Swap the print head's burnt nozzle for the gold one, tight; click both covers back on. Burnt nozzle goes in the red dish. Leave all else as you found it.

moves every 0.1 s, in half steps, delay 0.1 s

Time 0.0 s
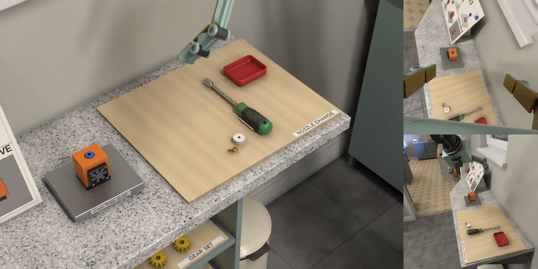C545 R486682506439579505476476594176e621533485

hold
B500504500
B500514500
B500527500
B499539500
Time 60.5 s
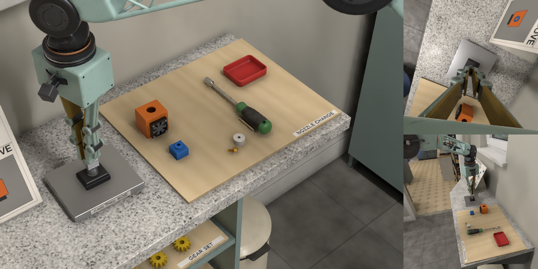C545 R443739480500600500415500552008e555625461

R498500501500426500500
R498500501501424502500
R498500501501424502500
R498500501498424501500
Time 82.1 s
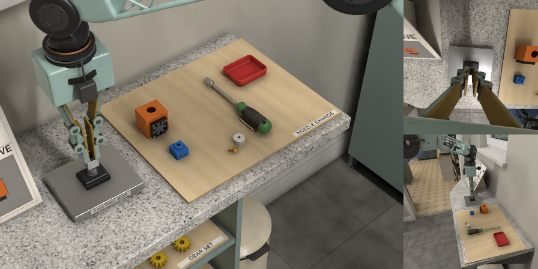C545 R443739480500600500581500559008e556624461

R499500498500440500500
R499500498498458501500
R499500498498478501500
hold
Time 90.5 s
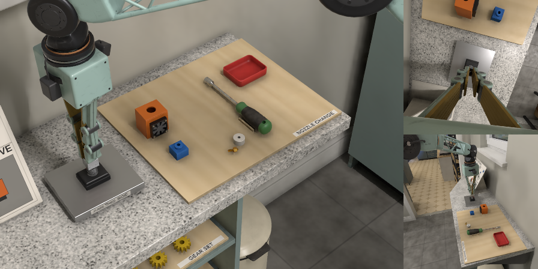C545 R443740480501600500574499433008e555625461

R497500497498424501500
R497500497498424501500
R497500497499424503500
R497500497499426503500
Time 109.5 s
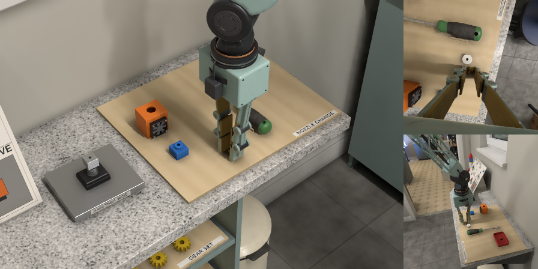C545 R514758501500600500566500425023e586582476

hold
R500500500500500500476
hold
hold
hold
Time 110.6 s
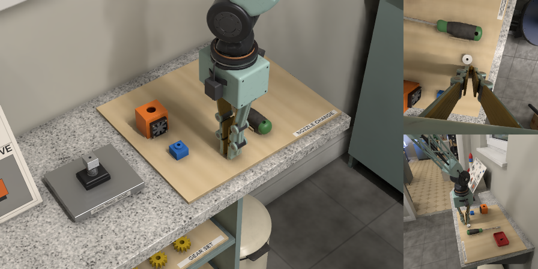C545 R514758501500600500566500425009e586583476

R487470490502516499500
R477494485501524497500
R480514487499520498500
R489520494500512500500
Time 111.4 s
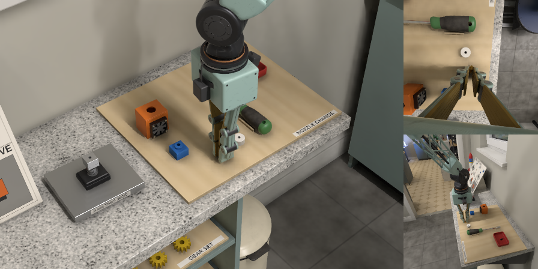C545 R510758498501600500553500415009e584584474

hold
hold
R500500500500500500510
R500500500500500500509
hold
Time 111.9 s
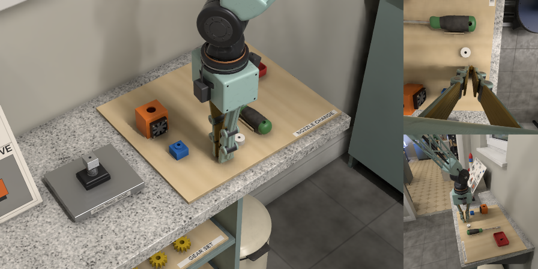C545 R510758498500600500553500415009e584584474

hold
hold
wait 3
R501478502498504501500
R503460501494512500500
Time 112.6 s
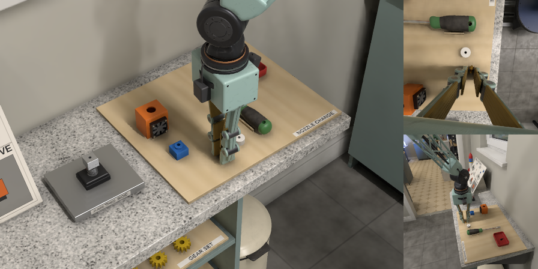C545 R510758498500600500553500415019e584584474

R505464502487532501500
R506486504481552501500
R509494505476560499500
R511492506474562500500
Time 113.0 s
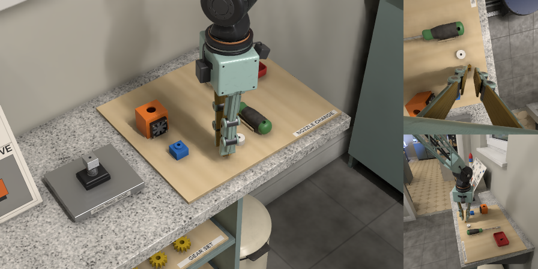C545 R511751498498600491527492404019e588581477

R509494505471562498500
R510494504470562499500
R509496505469562497500
R509496505470560495500
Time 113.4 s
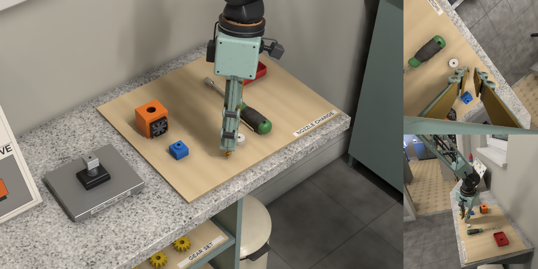C545 R514750499491596474481473406019e592580486

R509496505467560494500
R509496505467560494500
R509498507467558494500
R509500505467558492500
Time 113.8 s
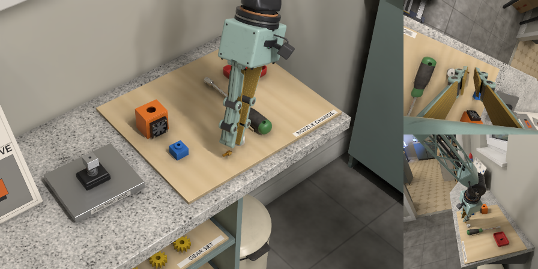C545 R515749501480590460441457432019e596581496

R509500507464558491500
R507500508464558491500
R509502507463556489500
R509502505463556489500
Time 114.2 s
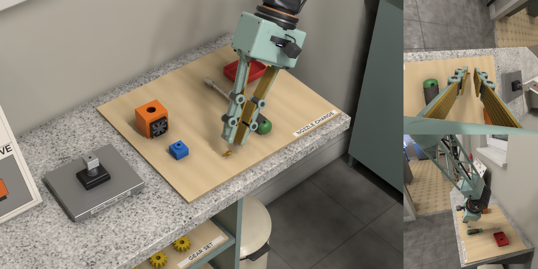C545 R517749502467580451417451475019e600583505

R509502505463556489500
R509502507463554489500
R509502507463554487500
R509504507463554487500
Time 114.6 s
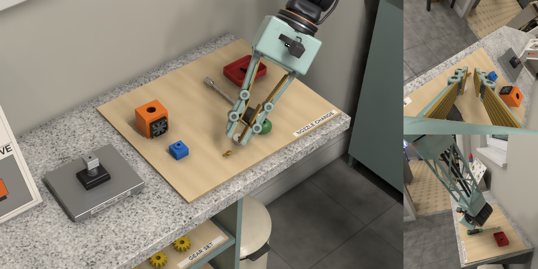C545 R519749503452570447412459525019e603585513

R511504506463554487500
R509506507462552485500
R509508505463550487500
R509508505465548488500
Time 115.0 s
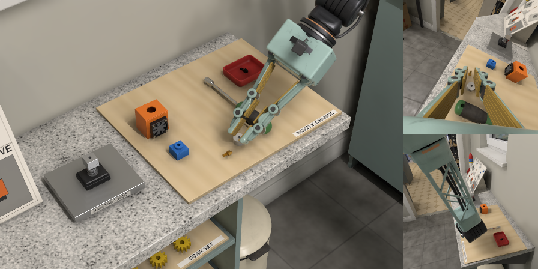C545 R521750505439562451428482567019e605588518

R507506506473538491500
R504502505483524494500
R503502501490512496500
hold
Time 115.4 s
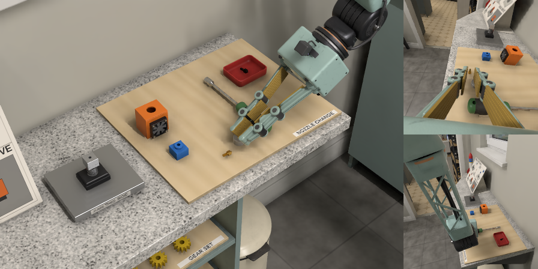C545 R522751505431557457447499585019e606589521

hold
R500500500
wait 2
R489510494502498499500
R480520487503494501500
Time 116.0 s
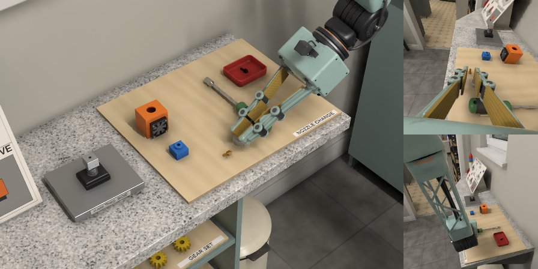C545 R522751505431557456447500585019e606589521

R476524484
R480518488500498500500
R482514488500498500500
R486514491
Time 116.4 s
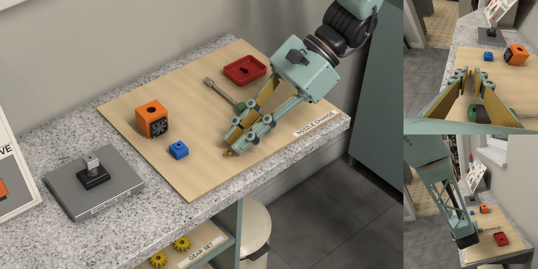C545 R518756503432558455444500583019e601594520

R491508495
hold
hold
hold
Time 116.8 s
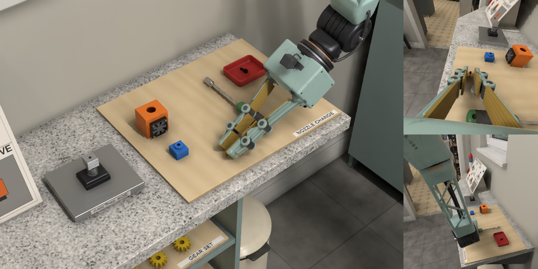C545 R516757501432558454444500583019e599595519

hold
R500500500500500500481
hold
hold
hold
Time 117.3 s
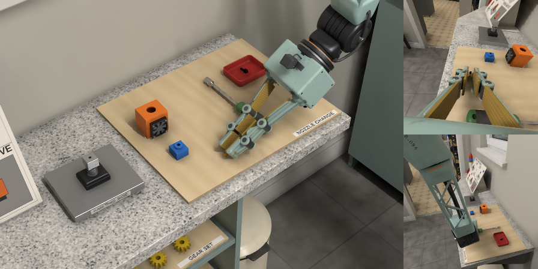C545 R516757501432558454444500583011e599595519

hold
hold
R500482500
R500464500
R502456499
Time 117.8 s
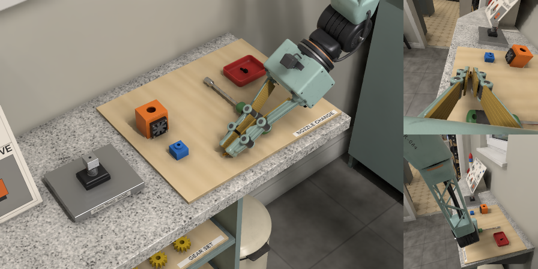C545 R516756501432557454444500583010e600594519

R499464498
R499480498
hold
hold
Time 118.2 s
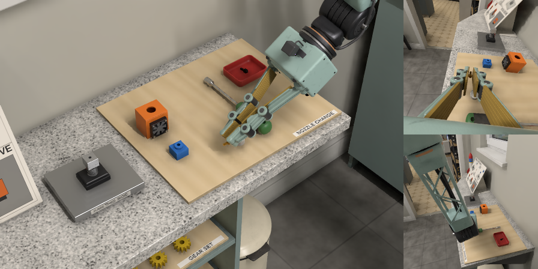C545 R516749501432558455444499583010e603588516

hold
R488496498509490505500
R476492494520478512500
R463490489530468516500
